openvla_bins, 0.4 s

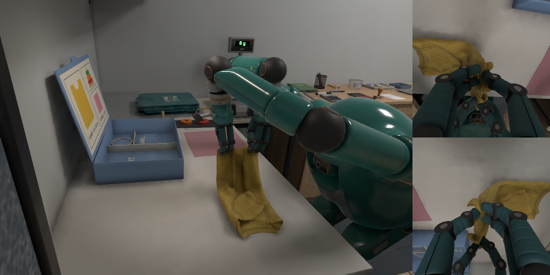R 143 31 807, -17 91 37, 26 41 -88, 0, tips 0 -10 145, 12 7 145, -12 6 147. L 54 33 789, 10 90 43, -26 -40 88, 0, tips 0 9 145, 12 -8 146, -12 -7 147. Base. Camera 1243, 4 -91 -40

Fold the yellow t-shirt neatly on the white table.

133 140 110 132 128 128 0 128 128 128 128 128 128 128 128 128 133 139 110 132 127 129 0 128 128 128 128 128 128 128 128 128 128 128 128
